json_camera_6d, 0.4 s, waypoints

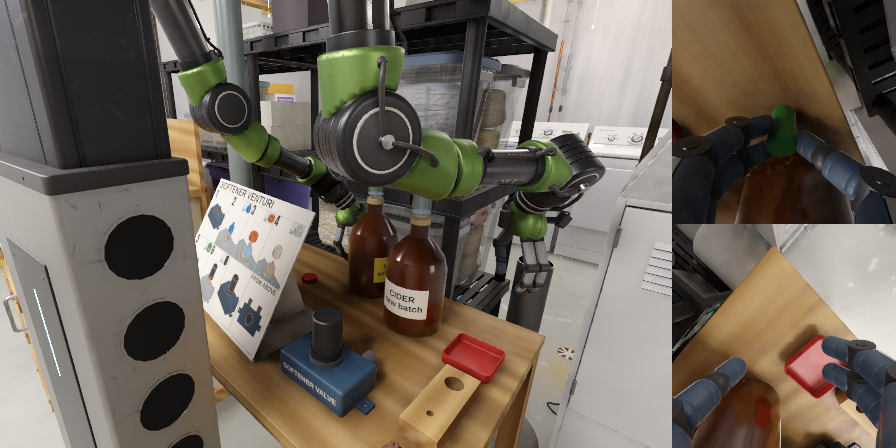R 342 100 665, -1 95 32, 13 32 -94, 59, tips 0 -38 145, 12 37 146, -12 37 146. L 48 92 1000, 4 100 7, 98 -6 21, 14, tips 0 16 145, 12 -15 146, -12 -15 146. Base. Camera 453, 1 -95 -32
{"right": {"position": [0.342, 0.100, 0.665], "rotation": [0.991, -0.032, 0.127, 0.130, 0.316, -0.940], "gripper": 0.059, "thumb": [0.000, -0.038, 0.145], "index": [0.012, 0.037, 0.146], "middle": [-0.012, 0.037, 0.146]}, "left": {"position": [0.048, 0.092, 1.000], "rotation": [-0.215, -0.061, 0.975, 0.976, -0.059, 0.211], "gripper": 0.014, "thumb": [0.000, 0.016, 0.145], "index": [0.012, -0.015, 0.146], "middle": [-0.012, -0.015, 0.146]}, "base": [0.000, 0.000, 0.000]}

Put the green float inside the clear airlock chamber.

{"right": {"position": [0.342, 0.100, 0.665], "rotation": [0.991, -0.032, 0.127, 0.130, 0.316, -0.940], "gripper": 0.059, "thumb": [0.000, -0.038, 0.145], "index": [0.012, 0.037, 0.147], "middle": [-0.012, 0.038, 0.146]}, "left": {"position": [0.070, -0.046, 0.947], "rotation": [-0.121, -0.156, 0.980, 0.990, -0.092, 0.108], "gripper": 0.000, "thumb": [0.000, 0.009, 0.142], "index": [0.012, -0.009, 0.144], "middle": [-0.012, -0.008, 0.144]}, "base": [0.000, 0.000, 0.000]}
